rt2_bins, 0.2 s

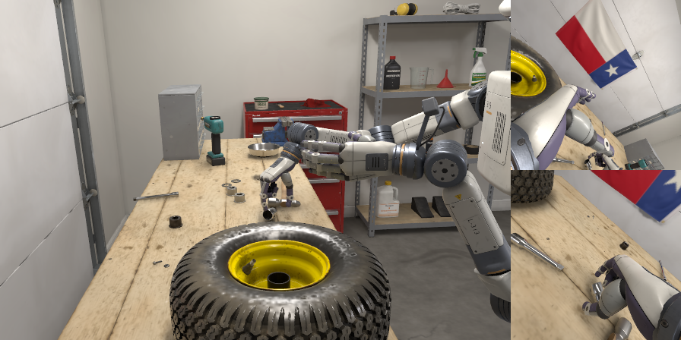R 674 -64 52, -6 14 -99, 87 50 2, 39, tips 15 10 124, 15 83 126, 7 44 74, -10 40 66, -21 39 59. L 536 242 312, 59 -81 5, -81 -59 8, 96, tips 15 12 123, 21 -106 124, 4 -106 125, -13 -107 122, -28 -104 102. Base. Camera 564 1111 511, 14 -95 -29, -99 -14 -2

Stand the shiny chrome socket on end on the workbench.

0 130 127 127 139 129 102 151 128 128 128 128 128 128 128 128 128 128 128 128 128 128 128 128 128 128 128 128 128 0 128 128 128 128 128 128 128 128 128 128 128 128 128 128 128 128 128 128
